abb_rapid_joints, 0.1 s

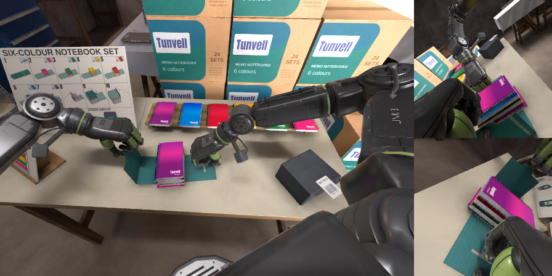R joints 93 61 -119 117 92 -31 -20, 394 -170 797, 0 0 -100, 36 93 0, 4, tips 16 20 106, 20 33 76, 6 44 74, -10 40 66, -22 39 60. L joints 73 28 -72 77 124 -74 -71, 464 13 898, -11 -28 -95, 35 89 -30, 4, tips 16 -19 106, 19 -33 76, 6 -43 74, -10 -40 66, -21 -39 60. Torso joints 354. Base. Camera 92 -35 1320, 59 -29 -75, -44 -90 0
T_ROB_R: MoveAbsJ [93.3,61.0,-118.5,116.9,92.2,-30.6,-20.1], vmax, fine, tool0;
T_ROB_R: g_MoveTo 3.8;
T_ROB_R: Set_thumb [16.0,19.6,106.1];
T_ROB_R: Set_index [19.9,33.2,76.1];
T_ROB_R: Set_middle [6.1,43.6,74.3];
T_ROB_R: Set_ring [-10.0,40.2,66.2];
T_ROB_R: Set_little [-21.7,39.2,59.8];
T_ROB_L: MoveAbsJ [72.6,28.1,-72.2,77.1,123.5,-73.7,-70.7], vmax, fine, tool0;
T_ROB_L: g_MoveTo 4.3;
T_ROB_L: Set_thumb [16.1,-19.0,106.4];
T_ROB_L: Set_index [19.4,-33.5,76.3];
T_ROB_L: Set_middle [6.1,-43.3,74.4];
T_ROB_L: Set_ring [-9.6,-39.9,66.0];
T_ROB_L: Set_little [-21.4,-39.1,59.5];
Set_torso [354.2];
Set_base [0.0,0.0,0.0];

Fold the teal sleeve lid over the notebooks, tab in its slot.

T_ROB_R: MoveAbsJ [93.0,61.0,-118.6,116.7,92.3,-30.2,-20.4], vmax, fine, tool0;
T_ROB_R: g_MoveTo 4.8;
T_ROB_R: Set_thumb [16.2,19.4,105.9];
T_ROB_R: Set_index [19.8,33.6,76.3];
T_ROB_R: Set_middle [6.1,43.6,74.6];
T_ROB_R: Set_ring [-10.1,40.3,66.0];
T_ROB_R: Set_little [-21.3,38.7,59.6];
T_ROB_L: MoveAbsJ [72.5,28.3,-72.1,77.1,123.0,-74.1,-70.7], vmax, fine, tool0;
T_ROB_L: g_MoveTo 4.5;
T_ROB_L: Set_thumb [16.1,-19.3,106.4];
T_ROB_L: Set_index [19.4,-34.0,77.0];
T_ROB_L: Set_middle [6.1,-43.7,74.4];
T_ROB_L: Set_ring [-9.7,-39.6,66.1];
T_ROB_L: Set_little [-20.9,-38.8,59.7];
Set_base [0.1,0.2,0.0];
